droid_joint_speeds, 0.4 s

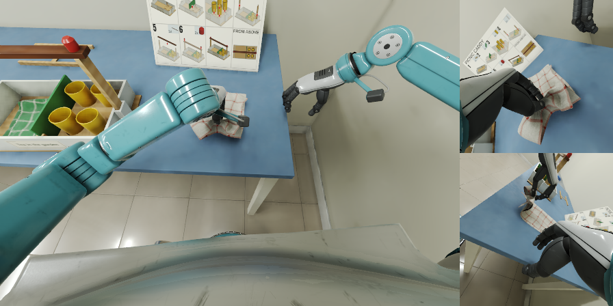R joints 66 59 -61 101 96 -63 -37, 492 -240 82, 0 0 -100, 35 94 0, 51, tips 15 14 125, 21 79 126, 4 79 125. L joints 56 13 -62 114 17 -100 58, 475 1 84, 5 0 -100, -98 18 -5, 1, tips 16 -40 123, 21 -55 125, 4 -56 124. Torso joints 272. Base. Camera 146 -5 488, 47 -4 -88, -8 -100 0

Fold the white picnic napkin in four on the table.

[0.00, 0.00, 0.00, 0.00, 0.00, 0.00, 0.00, 0.48, 0.000, 0.000, 0.000, 0.000, 0.000, 0.000, 0.000, 0.000, 0.000, 0.12, -0.04, 0.02, -0.19, 0.06, 0.11, -0.05, 0.99, 0.000, 0.000, 0.000, 0.000, 0.000, 0.000, 0.000, 0.000, 0.000, 0.001, 0.000, 0.000, 0.000]
